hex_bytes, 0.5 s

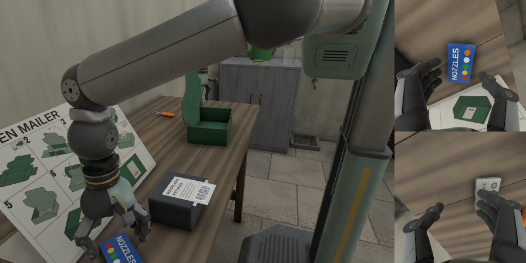R 23 409 1272, -1 100 0, -58 -1 -82, 65, tips 0 -43 145, 23 41 147, 0 40 146, -23 41 146. L -169 407 353, 0 100 0, -80 0 -60, 73, tips 0 46 145, 23 -45 147, 0 -45 146, -23 -45 146. Base. Camera 460, -1 43 90, 100 1 0

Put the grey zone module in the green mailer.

860AAD806807801B457AB80080080080080080080080080080080080080280480480080080069C800800800800800800800800800800800800800800800
